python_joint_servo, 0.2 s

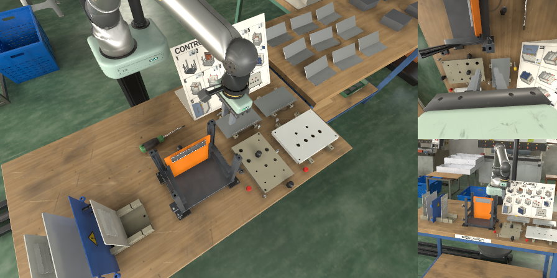R joints -10 44 10 66 -8 71 109, 658 171 219, -1 0 -100, -100 -2 1, 28. Torso joints 593. Base. Camera 935 -80 750, -40 26 -88, 52 85 2
arm.servo_j([-0.174, 0.775, 0.177, 1.153, -0.132, 1.231, 1.901])
arm.gripper.move(0.028)
torso.move(0.593)
base.move(0.000, 0.000, 0.000)

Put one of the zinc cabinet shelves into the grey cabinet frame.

arm.servo_j([-0.217, 0.823, 0.175, 1.185, -0.140, 1.150, 1.950])
